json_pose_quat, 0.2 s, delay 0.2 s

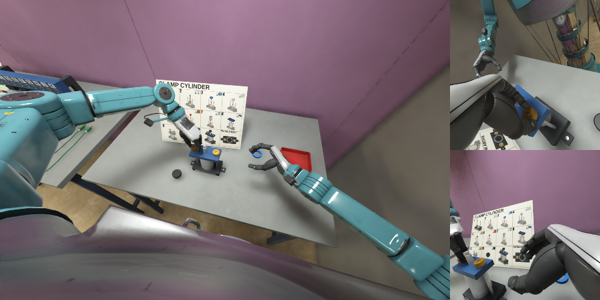R 426 -7 155, 1 87 -50, 98 9 19, 46, tips 15 16 124, 21 77 125, 4 77 125. L 427 232 142, 0 1 -100, 28 96 1, 10, tips 14 -29 124, 17 -64 125, 6 -44 63. Base. Head 14 54. Camera 102 18 634, 57 14 -81, 25 -97 0
{"right": {"position": [0.426, -0.007, 0.155], "rotation": [0.309, -0.546, -0.672, -0.394], "gripper": 0.046, "thumb": [0.015, 0.016, 0.124], "index": [0.021, 0.077, 0.125], "middle": [0.004, 0.077, 0.125]}, "left": {"position": [0.427, 0.232, 0.142], "rotation": [0.002, -0.139, -0.990, -0.004], "gripper": 0.010, "thumb": [0.014, -0.029, 0.124], "index": [0.017, -0.064, 0.125], "middle": [0.006, -0.044, 0.063]}, "base": [0.000, 0.000, 0.000], "head": [0.249, 0.948]}

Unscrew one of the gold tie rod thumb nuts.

{"right": {"rotation": [0.309, -0.546, -0.673, -0.393], "index": [0.021, 0.078, 0.125], "middle": [0.004, 0.077, 0.126]}, "left": {"position": [0.428, 0.232, 0.142], "rotation": [-0.001, 0.227, -0.974, -0.004], "gripper": 0.000, "thumb": [0.017, -0.051, 0.116], "index": [0.018, -0.043, 0.118], "middle": [0.006, -0.045, 0.062]}}
